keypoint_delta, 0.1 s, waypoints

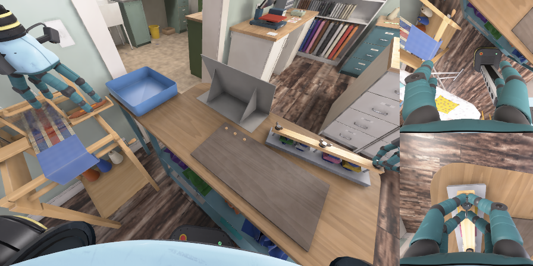R 684 475 232, 0 100 0, -56 0 -83, 0, tips 19 -5 131, 19 8 130, -19 7 131, -19 -7 131. L -325 213 271, 0 100 0, 99 0 -11, 112, tips 19 66 131, 19 -66 131, -19 -66 131, -19 66 131. Base. Camera 577, 0 78 62, 100 0 0

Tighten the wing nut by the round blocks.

R500500501504501493493501504t500523487i500466475m500466477r500534475 L499500500501500500501500500 B500500500
